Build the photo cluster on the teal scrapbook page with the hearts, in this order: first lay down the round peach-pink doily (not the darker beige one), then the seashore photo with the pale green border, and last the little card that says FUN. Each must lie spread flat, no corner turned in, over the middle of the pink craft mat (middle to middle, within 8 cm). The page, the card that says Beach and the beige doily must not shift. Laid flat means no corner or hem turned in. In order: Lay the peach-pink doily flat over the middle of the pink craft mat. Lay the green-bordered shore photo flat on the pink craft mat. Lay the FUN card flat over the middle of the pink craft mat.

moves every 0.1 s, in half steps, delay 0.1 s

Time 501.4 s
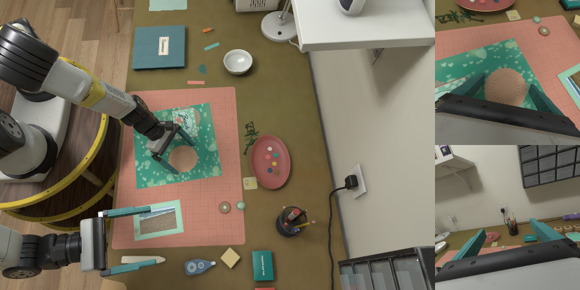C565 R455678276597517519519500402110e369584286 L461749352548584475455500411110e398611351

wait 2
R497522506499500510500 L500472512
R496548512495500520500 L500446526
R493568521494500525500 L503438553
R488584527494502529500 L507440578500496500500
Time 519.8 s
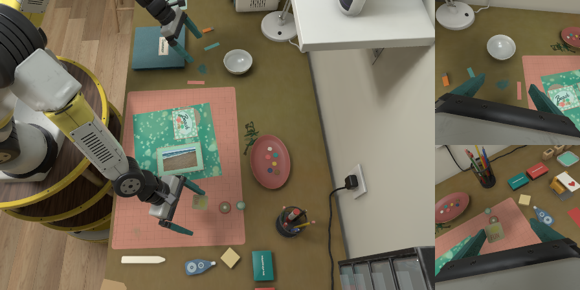C565 R476721297552584486473500404110e406588337 L470721452552584488478500403110e406590421

hold
R498500502
hold
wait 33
R493504521500496500460
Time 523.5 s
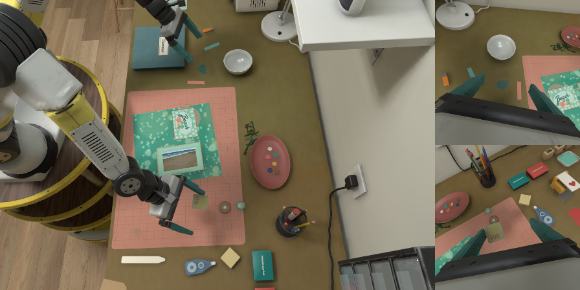C565 R476721297552584486473500404110e406588337 L470721452552584488478500403110e406590421

R488510545502490500460
R483514564502486500460
R481518576502484500500
R479520580502482502500
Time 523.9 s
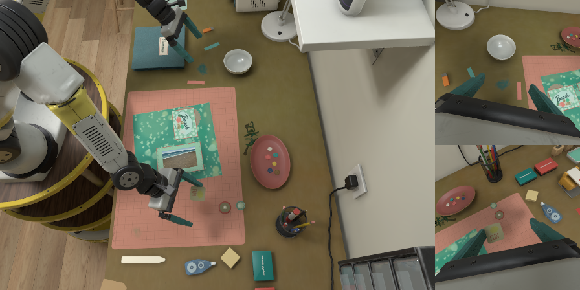C565 R473724308553584491481501402100e407589345 L470721452552584488478500403110e406590421

R479522580504480503460
R481522580504480501460
R481522580504480501460
R479524580504480501460
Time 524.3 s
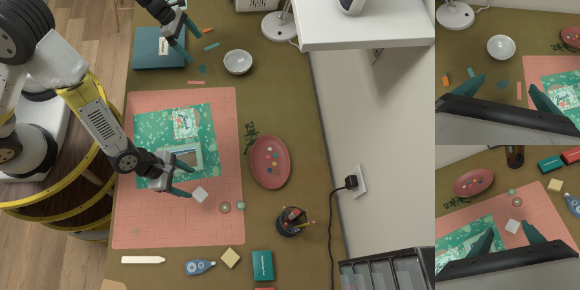C565 R469728324552585499494503400069e407590351 L470721452552584488478500403110e406590421

R479526578504482503469
R479528576504484503500
R479532576504484501500
R480538572502486500500
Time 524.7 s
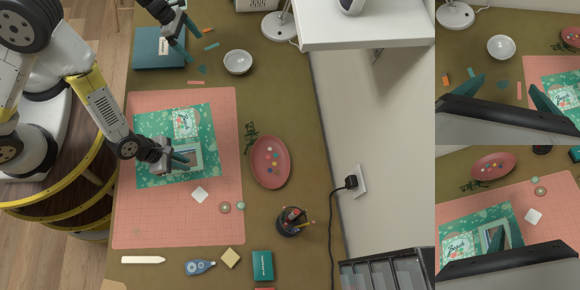C565 R465734341551586509508505400016e408594361 L470721452552584488478500403110e406590421

R483540564502490500500
R487544549502494500500
R490544529
R494538513
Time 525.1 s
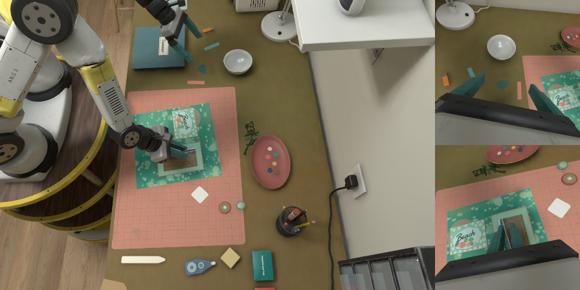C565 R462743355550586513515507401016e411603373 L470721452552584488478500403110e406590421

R497526504
R498512500
hold
hold
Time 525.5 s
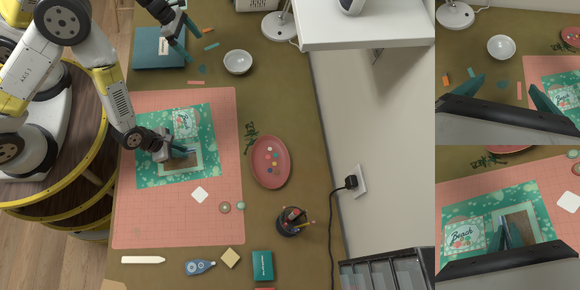C565 R461750357550586514516507401016e414609377 L470721452552584488478500403110e406590421

R498500498
R498498498
R501488496
R501476490500498498500
R505468477503492492500
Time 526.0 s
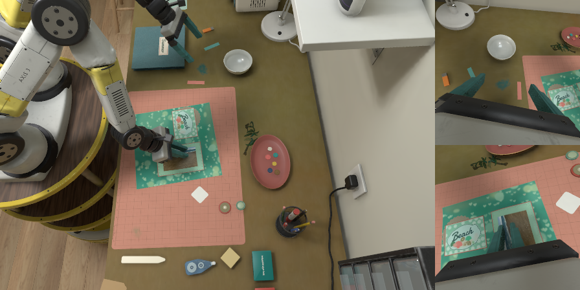C565 R461748357550586514516507402016e414608376 L470721452552584488478500403110e406590421

R509464461506486489540
R511470451506482485540
R514476445507478481540
R514482441507476481538
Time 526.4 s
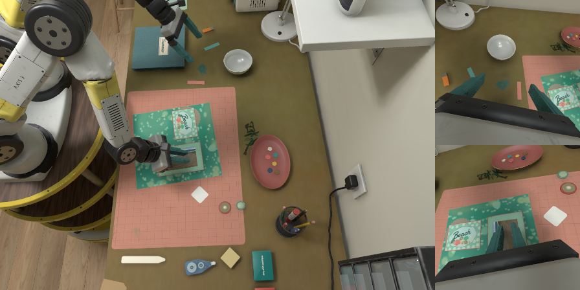C565 R464741347557579525530508405041e419606363 L470721452552584488478500403110e406590421

R517486440509474479500e551536422
R517490440509474479500e552548418
R515496439509474479500e548552414
R517500440509474477500e545560409
